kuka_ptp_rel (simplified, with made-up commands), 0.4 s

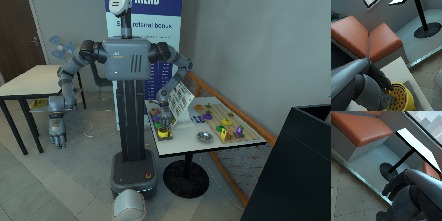R joints -37 47 -3 129 26 -47 18, 375 -369 870, -1 -2 -100, 100 9 -1, 34, tips 17 22 123, 26 72 125, 6 72 124, -13 40 67. L joints -44 59 -43 132 -44 -49 91, 240 212 835, 5 -3 -100, -99 -14 -5, 5, tips 17 -34 124, 24 -57 126, 6 -54 124, -14 -43 57. Torso joints 747. Base. Camera 1183 -6 1484, -85 21 -48, 21 98 5

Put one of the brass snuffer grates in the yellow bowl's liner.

R: GRIP(34.5)
L: PTP_REL {A1 0.61, A2 -1.11, A3 -0.34, A4 -1.94, A5 -0.60, A6 0.87, A7 0.42}
L: GRIP(0.0)
